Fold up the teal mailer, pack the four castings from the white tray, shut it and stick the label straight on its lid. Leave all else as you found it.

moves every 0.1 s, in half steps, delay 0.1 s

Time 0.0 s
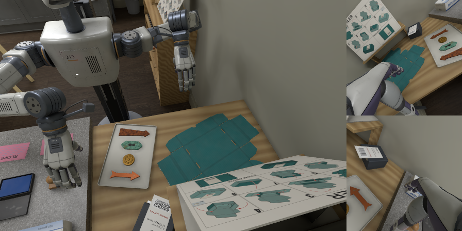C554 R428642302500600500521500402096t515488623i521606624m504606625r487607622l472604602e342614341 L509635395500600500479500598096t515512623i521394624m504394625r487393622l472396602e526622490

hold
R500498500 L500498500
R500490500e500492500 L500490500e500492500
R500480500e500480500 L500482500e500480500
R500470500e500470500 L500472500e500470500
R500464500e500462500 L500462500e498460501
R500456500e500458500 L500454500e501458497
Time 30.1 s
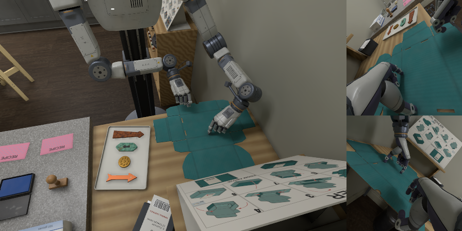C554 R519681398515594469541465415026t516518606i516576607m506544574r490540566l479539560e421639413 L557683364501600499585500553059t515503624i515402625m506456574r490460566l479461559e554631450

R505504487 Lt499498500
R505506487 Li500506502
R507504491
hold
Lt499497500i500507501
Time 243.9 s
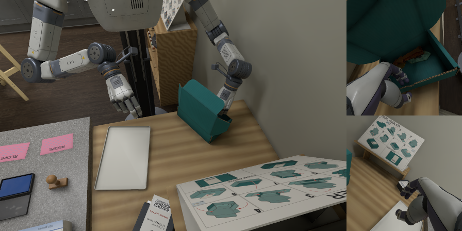C554 R469632350529593476538466414035t515522625i523572626m506572626r490540566l478539559e368625393 L556674383508599512559486580023t515473624i524436626m506434625r490459566l479461559e559628475

L500506500t500496500i500506500m500505500
Lt500496500i500506500m500505500
Lt500496500i500507499m500505500
Lt500496500i500507499m500505500
Lt500496500m500505500
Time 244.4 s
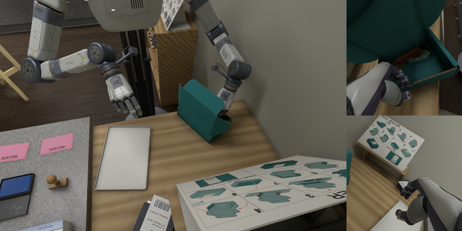C554 R469632350529593476538466414035t515522625i523572626m506572626r490540566l478539559e368625393 L556675383508599512559486580010t515468624i524446625m506442625r490459566l479461559e559629476

Lt500496500i500503500m500505500
Lt500496500i500499500m500506500
Lt500496500i500499500m500500499
Lt500499500i500501500m500502499
Lt501489496i499506498m500506496r500500499l500500499
L496500502500496500500t502479491i497511495m499512494r500500497l500500497
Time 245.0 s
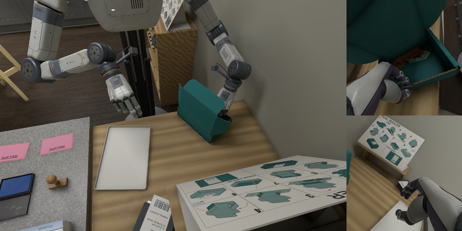C554 R469632350529593476538466414035t515522625i523572626m506572626r490540566l478539559e368625393 L556675383508599512559486580003t515464625i524448625m506445626r490459566l479461559e559629476

L489500505500492500500t503473488i496513494m499515492l501500497
L477500508500484500500r500500497
L467500510500478500500r500500497l501499498
L460500508500474500500i498510496l501500498e461520521
L459500506500474500500i498511495r500500497l500500498e458522518
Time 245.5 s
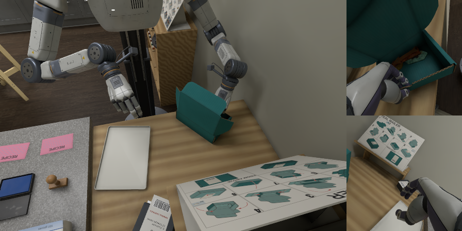C554 R469632350529593476538466414035t515522625i523572626m506572626r490540566l478539559e368625393 L552675385507599512552486585000t513463624i522451624m501448625r490460562l479461556e556630478

L458500505500474500500r500500497l500500498
L458500503499474498500
L457500501499474498500t505473488r500499497l500499498
L458500498500474500500
L458500494500472500500
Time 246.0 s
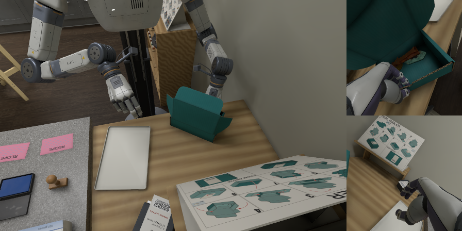C554 R469632350529593476538466414035t515522625i523572626m506572626r490540566l478539559e368625393 L542675386504599513532486594000t513463624i523451625m501449625r490459558l479460553e546635482

L457500492500472500500r499499499l500499499
L459500489502472499500
L460500487502472499500
L461500484499468498500r500499499l500499499
L462500481499466498500
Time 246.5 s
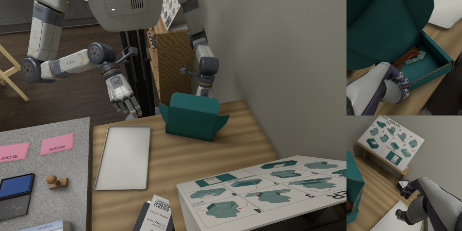C554 R469632350529593476538466414035t515522625i523572626m506572626r490540566l478539559e368625393 L532675384501599514510486598000t513463624i523451625m501449625r490458557l478459551e535640481

L464500481500464500500
L465500478500464500500e458512477
L470500480500468500500e478508479
L478500483501476497500e492504482
L486500488502484499500e496502486
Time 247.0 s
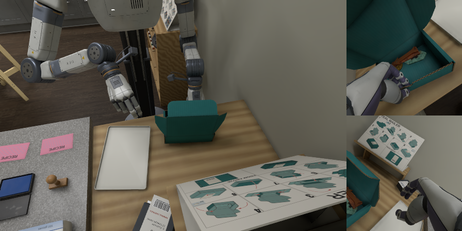C554 R469632350529593476538466414035t515522625i523572626m506572626r490540566l478539559e368625393 L523675379497599513481486597000t513463624i523451625m501449625r490457556l478458551e523644477

L493500494
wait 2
Lt503479491i498509496
Lt501493498i499503499m501503499
Lt500501500i500499500m500499500
Lt500503500i500496500m499497500
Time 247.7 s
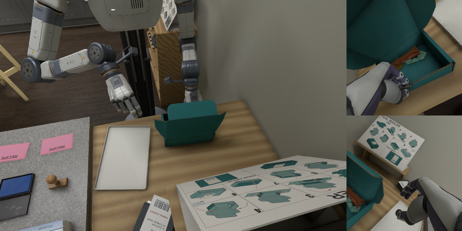C554 R469632350529593476538466414035t515522625i523572626m506572626r490540566l478539559e367625393 L521675378496599514475486596000t513464624i523451625m502448625r490457556l478458551e523644475

Lt500504500i501492501m498495500
Lt501516499i502478500m499481500r500500503l500502503
Lt501515500i500483500m502483500r500501504l501503505
Lt501509500i500486500m504487500r500502507l501502506
Lm504495500r500501504
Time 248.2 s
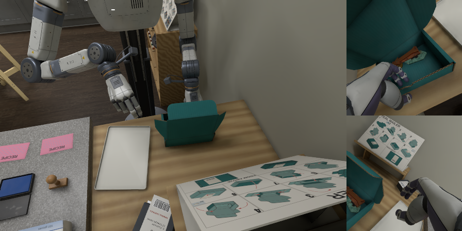C554 R469632350529593476538466414035t515522625i523572626m506572626r490540566l478539559e367625393 L522675378496599514474486596029t514477624i524433625m500433625r490458558l478460553e523644475

Lt501499500m503498500r500500504l500500504
Lm503499500r500500502l500500502
Lr500500502l500500502
L500498500r500500502
L500482500r500500502e520498496
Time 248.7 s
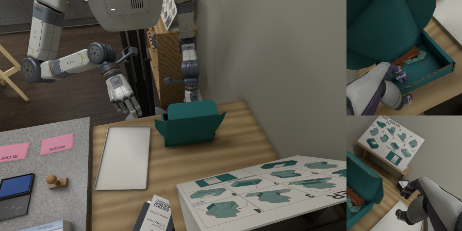C554 R469632350529593476538466414035t515522625i523572626m506572626r490540566l478539559e367625393 L521675378496599514474486596035t515478624i524428625m506428625r490459564l478461559e523644475

L500462500r500501501e539496490
L504450500498500501500r500501501e539494485
L511448500496502502500
L534452499489510505500
L559456495482518510500
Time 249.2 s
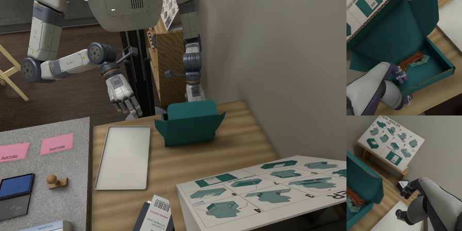C554 R469632350529593476538466414035t515522625i523572626m506572626r490540566l478539559e368625393 L523665378496599512475487596035t515478624i524428625m506428625r490460566l478460559e529643473

L583458495477524512500
L594460495473526514500
L599458493471526514500
L599456488469526515500
L598452480471526514500e567462510
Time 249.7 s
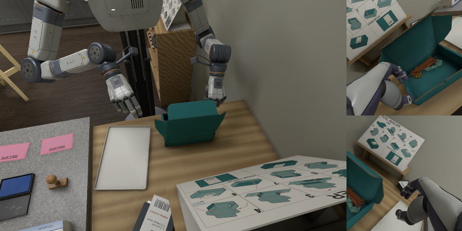C554 R469632350529592476538466414035t515522625i523572626m506572626r490540566l478539559e367625393 L543655375486599494496506600035t515478624i524428625m506428625r490460566l478460559e545636480

R502502495502498499500 L595450468472526512500e560468488
R523516477504494500500 L589450454476524510500e555472461
R547532456509490501500 L575454440480522509500e550476440
R561542444513488501500 L541464417489516505500e538484415
R563542445513488501500 L504480403496512502500
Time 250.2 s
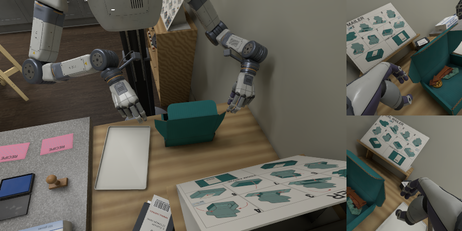C554 R474636345530593481541469414035t515522625i523572626m506572626r490540566l478539559e370625391 L563643365475594478514526596035t515478624i524428625m506428625r490460566l478460559e560628475

R559538464509490501500 L472496414501506497500
R550532485504494500500 L459510444
R532518499 L466510475
R514506503 L482506494
hold
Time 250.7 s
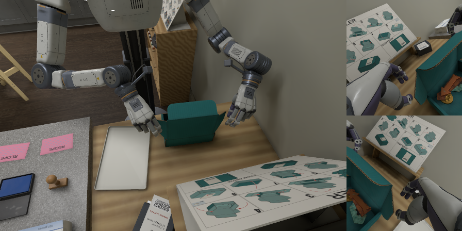C554 R486643339530595488546474415035t515522625i523572626m506572626r490540566l478539559e381625386 L558643350475595480518525595035t515478624i524428625m506428625r490460566l478460559e561628459

hold
hold
hold
hold
hold
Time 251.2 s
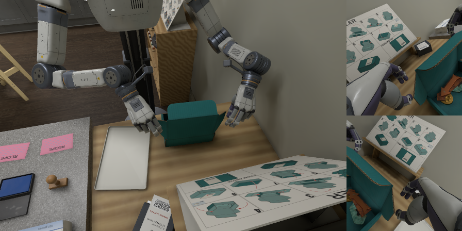C554 R486643339531594488546474415035t515522625i523572626m506572626r490540566l478539559e381626386 L557643350475595479518526595035t515478624i524428625m506428625r490460566l478460559e561628459

R498500501
hold
hold
hold
R516500513 L483500507
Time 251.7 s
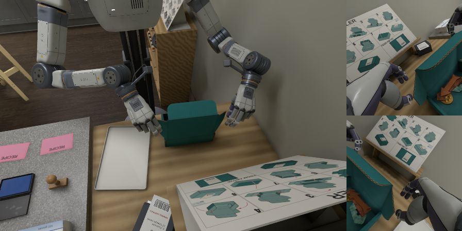C554 R486643339531594488546474415035t515522625i523572626m506572626r490540566l478539559e381626386 L557643350475594479518526595035t515478624i524428625m506428625r490460566l478460559e561628459

R534500523 L466500512
R542502528 L456502514
R538502523 L459500511
R531500517 L464502507
R530500513 L467500503
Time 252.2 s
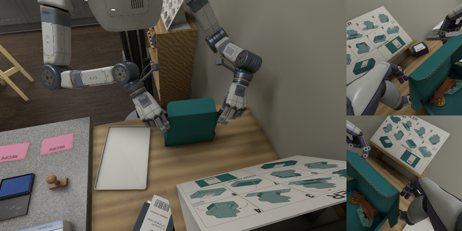C554 R493644344530594488546474415035t514522624i523572626m506572626r490540566l478539559e387628387 L549644352475595479518526595035t514478624i524428625m506428625r490460566l478460559e558630461

R525500509 L472500501
R521500508 L478500500t502499501
R513504514t504501500 L486506508t503499501
R505510522 L490512517t504498501
R500520530t505502500e491510515 L493520529t505498500
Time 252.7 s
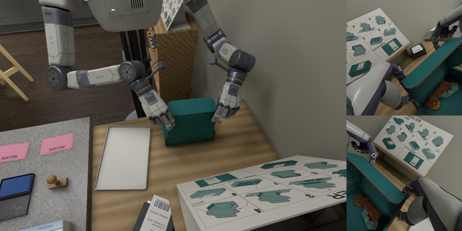C554 R497644346530595488547474415037t512520624i523572626m506572626r490540566l478539559e392629388 L544644353475595479518526595037t512480625i524428625m506428625r490460566l478460559e556631462

R497526534t506502500 L493526534
R497532534 L493534535t506498500
R496534532t506501500 L494536531
R496534528t505501500 L494536527t505499500
R498536525 L497536523e481508528
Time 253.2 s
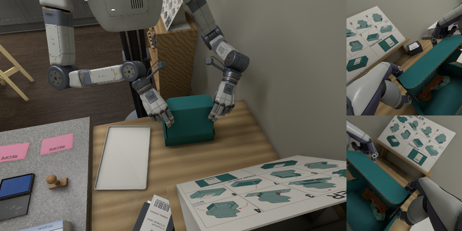C554 R497650354530594488546474415035t516522624i523572626m506572626r490540566l478539559e390632392 L543650361475594479518526595035t516478625i524427626m506428625r490460566l478460559e554632471

R497536519 L498536520
R495538515 L498538516i500502500
R496536510 L501536513
R495534509t501501501i501498500 L502536510t501499499
R496532506t501501500 L503536507i499504499
